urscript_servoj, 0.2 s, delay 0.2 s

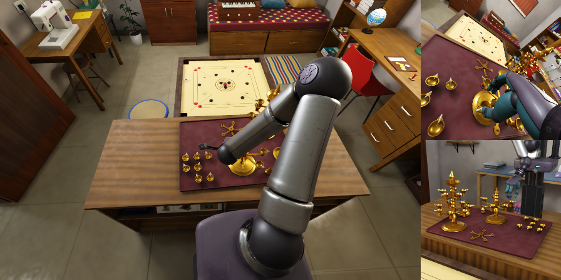R joints 25 52 38 130 46 -53 -37, 464 21 961, 6 -2 -100, 93 -35 7, 40, tips 15 20 124, 23 75 125, 7 75 125, -10 40 66, -21 39 60. Torso joints 835. Base. Head -6 54. Camera 13 146 1711, 58 -6 -81, -10 -100 0
servoj([0.4386, 0.9106, 0.6633, 2.2618, 0.7992, -0.9319, -0.6469])
rq_move(149)
set_thumb([0.015, 0.020, 0.124])
set_index([0.023, 0.075, 0.125])
set_middle([0.007, 0.075, 0.125])
set_ring([-0.010, 0.040, 0.066])
set_little([-0.021, 0.039, 0.060])
set_torso([0.835])
set_base([0.000, 0.000, 0.0000])
set_head([-0.0990, 0.9507])

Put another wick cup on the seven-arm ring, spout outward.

servoj([0.1119, 1.1688, 0.7043, 1.7954, 1.3487, -1.2384, -0.5695])
rq_move(146)
set_thumb([0.015, 0.019, 0.124])
set_middle([0.007, 0.075, 0.126])
set_little([-0.021, 0.039, 0.059])
set_base([0.000, 0.000, 0.0002])
